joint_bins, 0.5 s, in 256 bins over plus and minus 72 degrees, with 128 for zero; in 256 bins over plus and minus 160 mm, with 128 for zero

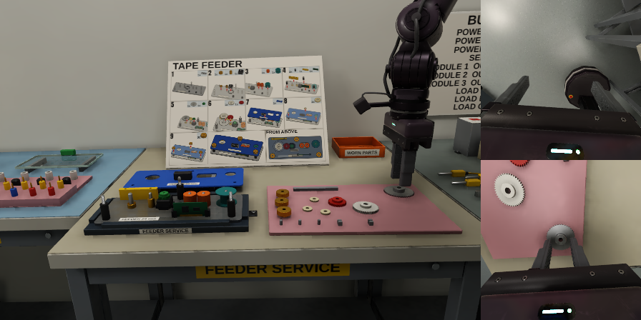R joints 34 92 -100 110 -25 -17 58, 189 -430 42, 0 0 -100, 64 -77 0, 32. L joints 73 58 -94 84 -71 -7 115, 486 354 158, 0 0 -100, 0 -100 0, 110. Torso joints 945. Base. Camera -14 278 307, 63 -71 -31, -76 -65 -4

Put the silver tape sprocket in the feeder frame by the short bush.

126 121 127 121 131 128 128 74 128 128 128 128 128 128 128 255 128 128 128 128
